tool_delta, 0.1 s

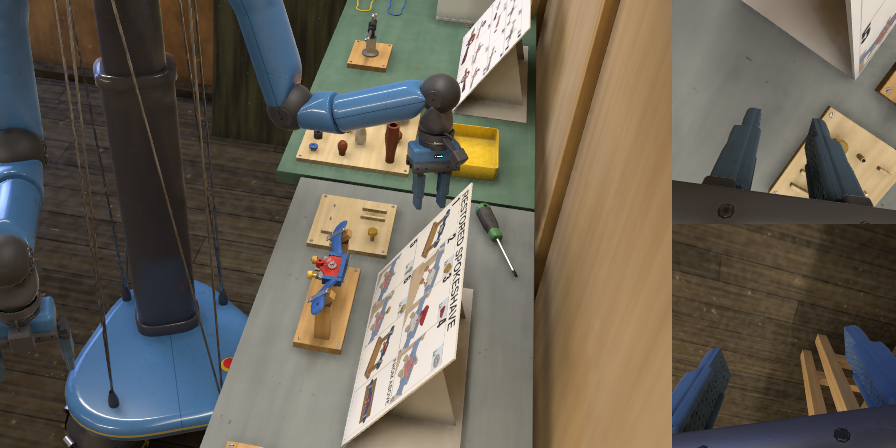R -430 1025 840, 0 100 0, 97 0 24, 94. L 228 1014 1270, 0 98 -20, -98 -4 -21, 38. Base. Camera 1157, 3 65 76, 100 -4 0

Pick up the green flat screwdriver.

R500500500 L483451518502493500503 B500500500
